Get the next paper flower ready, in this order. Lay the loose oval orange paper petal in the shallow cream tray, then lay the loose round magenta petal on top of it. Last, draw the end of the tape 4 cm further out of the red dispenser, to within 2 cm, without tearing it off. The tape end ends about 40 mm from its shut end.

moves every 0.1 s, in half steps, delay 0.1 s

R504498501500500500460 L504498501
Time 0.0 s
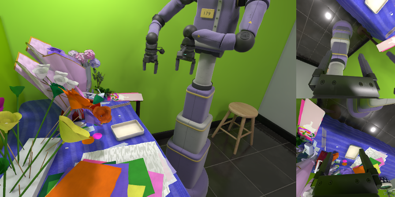C529 R512591502500600500580500441068e524526554 L554575465500600500420500560068e603530438

R498490493497490503460 L505494495499500502500
R490480483491476508463 L508484486497500503500
R484468470488458513500 L512476474494500505500
R476456460487444517500 L514470467494500505500
R473452457488438521500 L515464461494500505500
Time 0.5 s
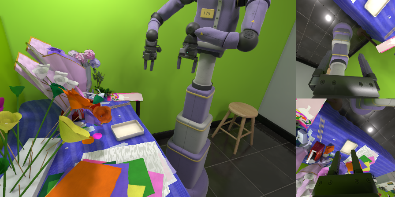C529 R509586497494600493592503461027e521524554 L555571461498600497420500560068e605528436

R471450454490438526500 L517460457494500505500
R471450454494438529500 L519458456493500504500
R471450454495438532500 L517458455493500504500
R471450454496438534500 L517458455493500504500
R473450455500440535500 L518458453493500504500e520466473
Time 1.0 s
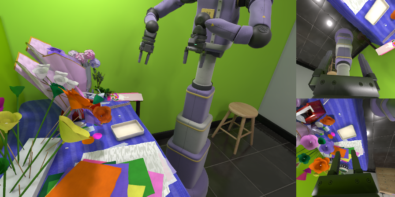C529 R500572484477594477594528519027e515518551 L559560448493599492420500560068e611523429

R473450455504442538500 L518456453493500504500e522454467
R471450454507444540500 L517456455494500505500e525456470
R471450454511446543500 L519458456494500505500
R473450455513448543500 L520458454492500506500
R473450457514450544500 L518458453492500506500
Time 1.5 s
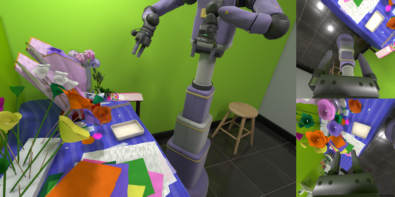C529 R492559471459584465554553565027e510516545 L563548435489598485420500560068e619513421

R473452457518452547500 L517456455493500504500
R473452457522454548500 L517456455493500504500
R473450455525456549500 L518458453493498504500
R475450455527458549500 L518458453493498504500
R475452457529460550500 L519458456492500506500
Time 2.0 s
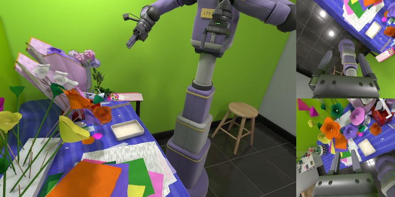C529 R483545459441570459495547588027e507515535 L567536422484596479420500559068e626505418

R474452459531464551500 L518460459494500507500
R474452459534468549500 L515464463494500505500
R477458464531474544500 L513468468495500503500
R483468472525480534500 L512474474495500503500
R490480485517488521500 L506484485
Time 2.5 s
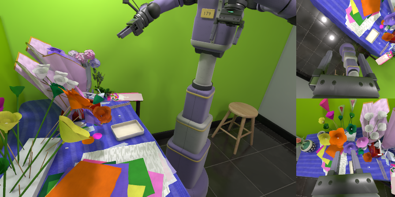C529 R476533447426553458454508589027e504512524 L571526411480594474420499560068e633499417

R497490495505494510500 L503492497
hold
hold
hold
hold
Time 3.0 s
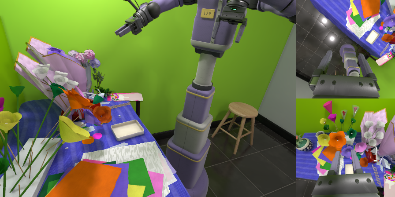C529 R475532446425550457450500587027e504512522 L571525409479594473420500560068e634498417

R503498503
R505498504 L505500504
hold
L503498503
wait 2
L501500502
R503504503e502508494 L501506502e496508499
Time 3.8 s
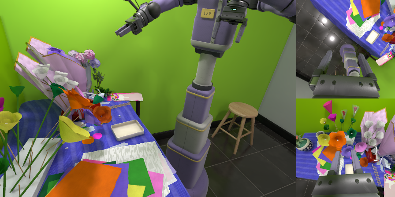C529 R475532446425550457450500587027e504512522 L571525410479594473420500560068e634498417

R503514503e502518494 L503514503e494522500
R501524502e500528494 L503524503e494534500
R501532502e500538494 L501534502e492544500
R501540502e502544494 L502542501e492552500
R504550501e502546494 L502550501e496554501
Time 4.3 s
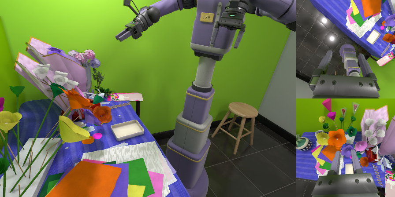C529 R475537446425550457450500587027e504518522 L571531410479594473420500560068e634505418

R504550501e502548494 L503550503e496554501
R503546503e502548494 L503546503e496552501
R503542503e502544494 L501542502e494548500
R501536502e500540494 L501538502e494544500
R501534502e500538494 L503534503e494540498
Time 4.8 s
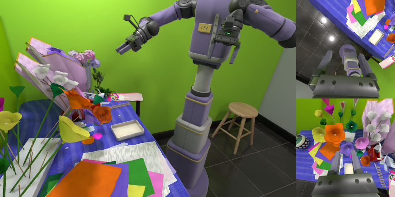C529 R475551446425550457450500587027e504530522 L571544410479594473420500560068e633520418

R501538502e500540494 L503536503e494542498
R501536502e500540494 L502536501e494544498
R503538503e500540494 L502538501e494544498
R504538501e500542494 L501538502e494544498
R501536502e500542494 L503538503e494544498
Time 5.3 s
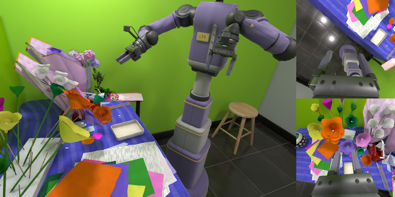C529 R475562446425550457450500587027e504541522 L571555409480594473420500560068e633532418

R501538502e500542494 L503540503e494546498
R501542502e500544494 L501542502e494548498
R501542502e500544494 L501542502e494548498
R501538502e500542494 L502538501e494546498
R503538503e500542494 L502538501e494546498
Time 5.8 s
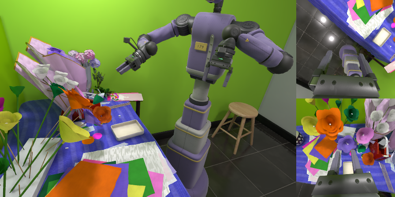C529 R475573446425550457450500587027e504553522 L571567410479594473420500560068e632544418

R503538503e500542494 L503538503e494544498
R502538501e500542494 L503538503e494544498
R502532501e498540493 L501534502e492544498
R501524502e496538493 L502526501e488542497
R501514502e498524493 L502516501e490528497
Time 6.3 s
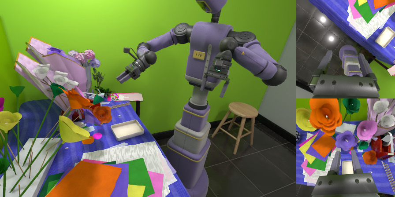C529 R475584446425550457450500587027e503564522 L571577410479594473420500560068e631557417

Le492512500
hold
R503500503 L503500503
hold
hold
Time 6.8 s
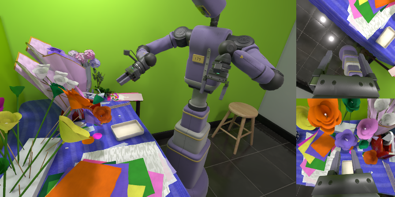C529 R475586446425550457450500587027e503567522 L571579410479594473420500560068e631560417

hold
R502506501 L501506502
R502514501e500518494 L501514502e494520500
R503524503e500530494 L501524502e492534498
R501534502e498538493 L501534502e492542498
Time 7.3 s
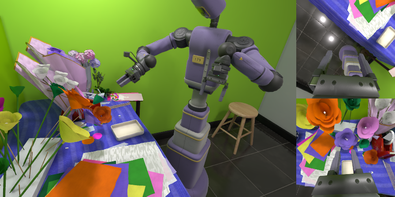C529 R475588446425550457450500587027e503569522 L571581410479594473420500560068e630562417

R501542502e500544494 L502542501e496548499
R501550502e500548494 L504550501e498552499
R502550501e500548494 L504550501e498552499
R502546501e500546494 L501548502e496548499
R503542503e500544494 L501542502e494544498
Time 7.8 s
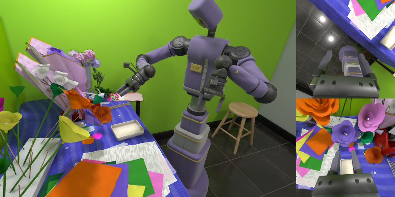C529 R475602446425550457450500587027e502581522 L571595410479594473420500560068e630576417

R503538503e498542493 L502536501e495542496
R501538502e498542493 L502538501e495544496
R501540502e498542493 L501542502e495546496
R502540501502500499500e498544493 L501542502e495546496
R502540501e498544493 L503540503e495546496
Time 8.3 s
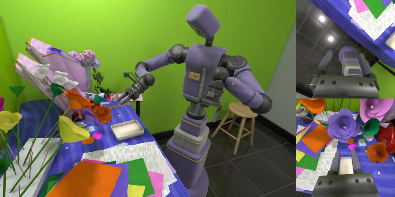C529 R475614446425550457450500587027e502592522 L571607410479594473420500560068e629588416

R501538502500500500500e497544495 L504538501e495544496
R501538502e497544495 L502538501e493544496
R501542502e497544495 L501542502e495544496
R502540501e497544495 L501542502e495544496
R502538501e498542493 L502538501e493544496
